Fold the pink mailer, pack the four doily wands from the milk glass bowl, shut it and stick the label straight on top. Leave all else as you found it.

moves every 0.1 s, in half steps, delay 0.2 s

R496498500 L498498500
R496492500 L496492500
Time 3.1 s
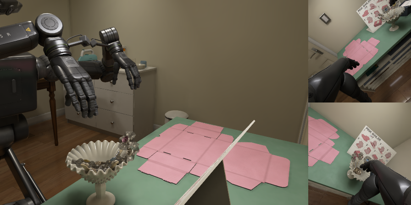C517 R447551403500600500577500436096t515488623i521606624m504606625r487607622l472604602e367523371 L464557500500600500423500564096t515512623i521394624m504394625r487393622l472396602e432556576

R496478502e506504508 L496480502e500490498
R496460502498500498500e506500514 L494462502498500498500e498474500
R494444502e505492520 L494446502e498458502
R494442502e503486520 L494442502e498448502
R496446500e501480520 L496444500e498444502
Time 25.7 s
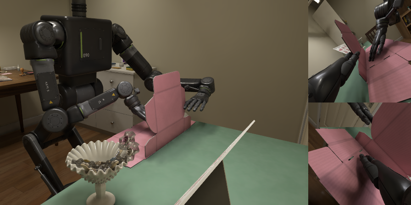C517 R493611496504600499594496467031t556604574i527643597m504656599r483644599l460623585e400588471 L542597511478589459542546578029t555396574i527356594m504347602r483355598l460379587e498569582

Rm501491510r500500499 Li502500501
Rm501490511r500500498 Li502500501
Rr500500498 L494500501i501501502
Rm501490511r499501496 L473504517505500497500i501501502
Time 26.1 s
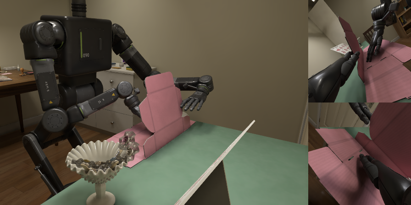C517 R493611496504600499594496467030t556604574i527643597m504655599r483644599l460623585e400588471 L540596512478590461543544579030t555396574i529354592m504347602r483355598l460379587e498570583

Ri500500501m501489511r499502495 L450510533510500494500i501501502
Rr499502494 L446514537514500492500i501502503
Rm501488512r500501498 L455518530510502494500
Ri500499501r500501501 L466520521509502495500i501502502
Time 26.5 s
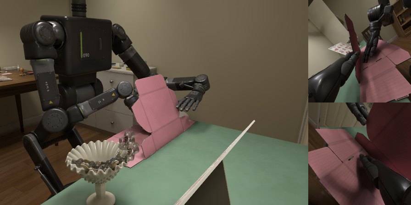C517 R493611496504600499594496467030t556604574i527643597m504655600r482645595l460623585e400588471 L535598516480591465544541580030t555396574i528355594m504347602r483355598l460379587e494572587

Ri500499500m501488513r500501501 L473520514i502500500
Ri500498502m501487513r501498503 L498504504502502499500
Ri500500499m501487514 L527486491497502502500i503502503
Rm502486514r500498502 L556474476490500503500
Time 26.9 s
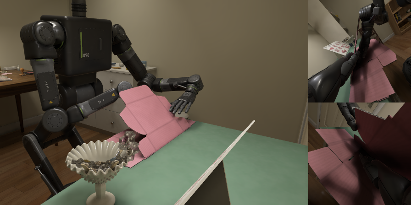C517 R493611496504600499594496467030t556604574i527643598m504655600r482647594l460623585e400588471 L529601521483593469545536582030t556396575i526355594m504347602r483355598l460378587e488575594

Ri500501499 L572476468485498507500i502502503
Rm501486514 L578486460482494509500i501502503
Rm501486514 L577500458478490511500i500502502
Rm501485514 L565514461480480510500i500502502
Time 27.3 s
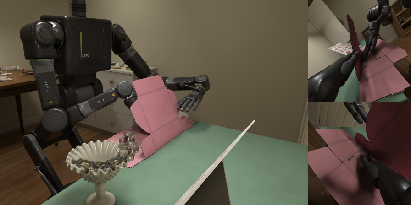C517 R493611496504600499594496467030t556604574i527644597m505655600r482645597l460623585e400588471 L539597516479590462543543579030t556396574i528356596m504347602r483355598l460378587e495572588

L552524471481472507500
Rm501485514 L544528488484466505500i499500500
Rm501485514 L546528507488466503500i499499499
L549522527494470501500
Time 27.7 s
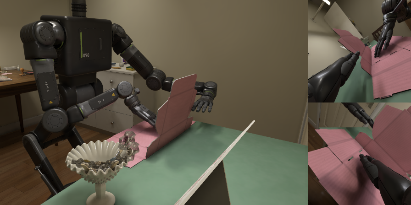C517 R493611496504600499594495467030t556604574i527644597m505654601r482645597l460623585e400588471 L551600509480583448529556578029t556396574i528358598m504347602r483355598l460378587e501567579

R491510501m500485515 L548516541501476497500
R482496497503492510500 L532500541513488494500i499499499
R472478491503486510500m500484515 L513482537525498492500
R466458486503480510500m501485514 L495468526534506491500
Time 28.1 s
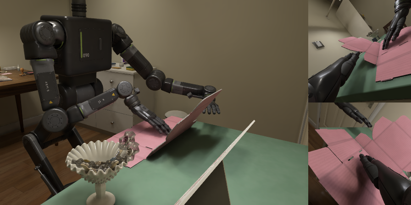C517 R493611496504600499594496468030t556604574i527644597m504654601r482645597l460623585e400588471 L561604514489581442514559580029t556396574i527357598m504347602r483355598l460378587e500567580

R466448478502476508500m500487511e502488452 L489462525539510491500
R479450473501466506500m500492506e511478428 L486460523541512491500
R495460465501456502500m500510491e513472417 L486460523541512491500
R510472459501448502500m500515486e515466416 L486464520537510492500
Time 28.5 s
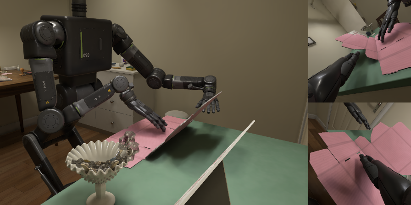C517 R487603493501600500598499481022t556604574i527644597m505638616r482645597l460623585e399587465 L560599521493592462521539590029t556396574i526357597m504347602r483355598l460378587e501566586

R518478456501442502500m500514487 L490470518531510493500
R522482454501440502500 L493480511519506496500
R522484454502440499500
R523482453502440499500m499501499
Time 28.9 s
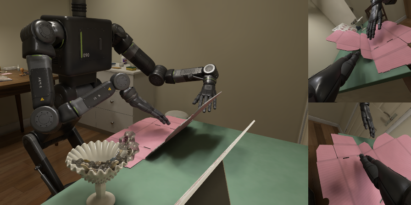C517 R489598486499600499599501516029t556604574i527644597m505652604r482645597l460623585e401581450 L559594526496599485528516595029t556396574i526357597m504347602r483355598l460378587e504562590

R523482453502440499500
R523482453502440499500
R521484457502444499500
R513486471502462499500
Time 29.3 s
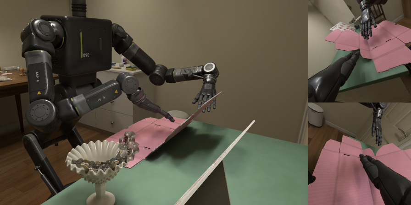C517 R494596477499600499585501553030t556604574i527644597m504653602r482645597l460623585e406572437 L558593526496599486529514595029t556396574i526357597m504347602r483355598l460378587e505561590

hold
hold
hold
hold
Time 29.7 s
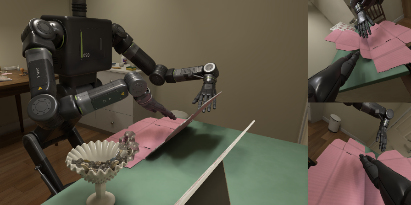C517 R496594473500600500571500570030t556604574i527644597m504653602r482645597l460623585e410566432 L558593526496599486529514595029t556396574i526357597m504347602r483355598l460378587e505562590

hold
L496498498
hold
hold
hold
